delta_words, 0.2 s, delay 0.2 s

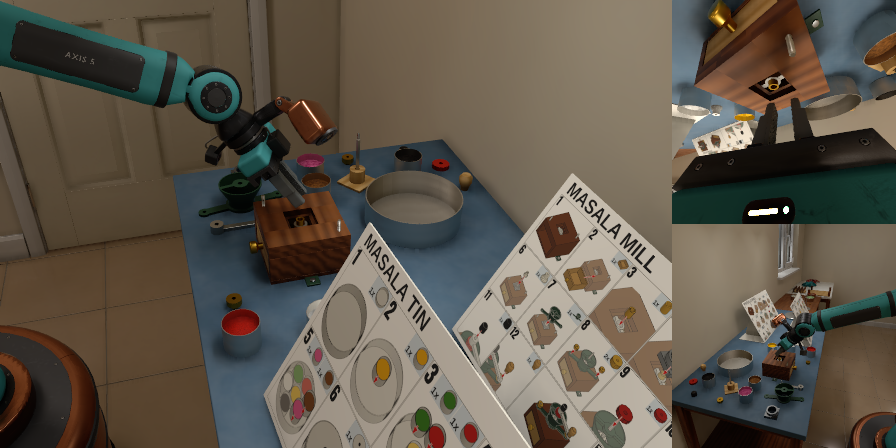R -61 627 961, 58 81 -3, 6 -1 100, 20. Camera 747, 0 58 81, 100 -1 0

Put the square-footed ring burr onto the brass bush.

R left 47 up 1 away 88 ccw 3 tipright 3
